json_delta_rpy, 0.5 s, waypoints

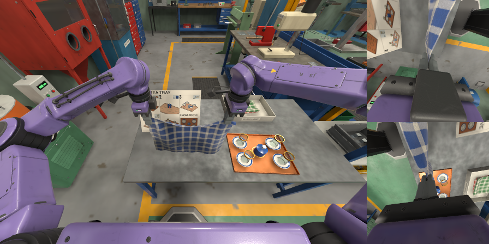R 462 -183 1154, 0 0 -100, 100 0 0, 3. L 462 146 1155, 0 0 -100, -100 0 0, 6. Base. Head 0 50. Camera 127 0 1543, 64 0 -77, 0 -100 0

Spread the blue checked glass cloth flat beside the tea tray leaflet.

{"right": {"position": {"x": -13.4, "y": 0.0, "z": -1.2}, "rotation": {"roll": 0.0, "pitch": 0.8, "yaw": 0.0}, "grip": 0.05}, "left": {"position": {"x": -13.3, "y": -0.1, "z": -2.2}, "rotation": {"roll": 0.0, "pitch": 0.8, "yaw": 0.0}, "grip": 0.00}, "base": {"forward": -0.1, "left": 0.0, "turn_left": 0.0}}
